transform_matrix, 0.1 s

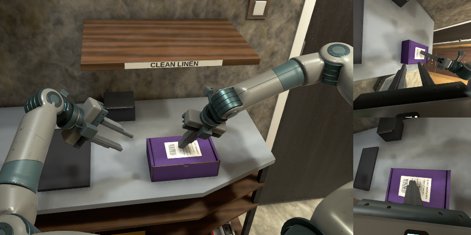R 663 68 87, 45 24 -86, -25 -89 -38, 0. L 646 276 180, 4 -74 -67, 3 -67 74, 40. Base. Camera -91 502 827, 71 -38 -59, -43 -90 6
right matrix: 0.855 -0.250 0.454 0.663 -0.386 -0.892 0.236 0.068 0.346 -0.377 -0.859 0.087; gripper: 0.000
left matrix: 0.999 0.026 0.036 0.646 0.044 -0.672 -0.739 0.276 0.005 0.740 -0.672 0.180; gripper: 0.040
base: 0.000 0.000 0.000

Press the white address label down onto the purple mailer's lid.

right matrix: 0.857 -0.250 0.451 0.662 -0.383 -0.893 0.234 0.070 0.345 -0.373 -0.861 0.092
left matrix: 0.999 0.026 0.035 0.646 0.043 -0.670 -0.741 0.277 0.004 0.742 -0.670 0.179
